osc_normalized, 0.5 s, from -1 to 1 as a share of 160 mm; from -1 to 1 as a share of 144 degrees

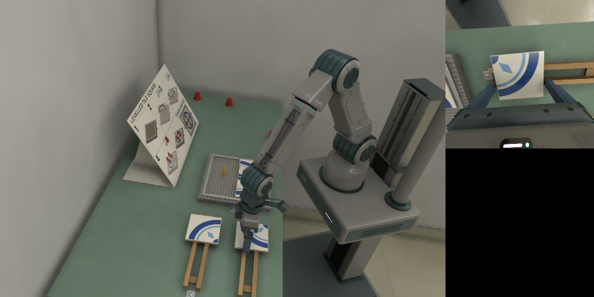R 488 165 37, 0 0 -100, 36 93 0, 110. Base. Camera 809 797 915, -26 -74 -62, -96 27 7

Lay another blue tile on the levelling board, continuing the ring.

[0.003, 0.000, 0.097, 0.000, 0.000, 0.000, -0.60, 0.000, 0.000, 0.000]
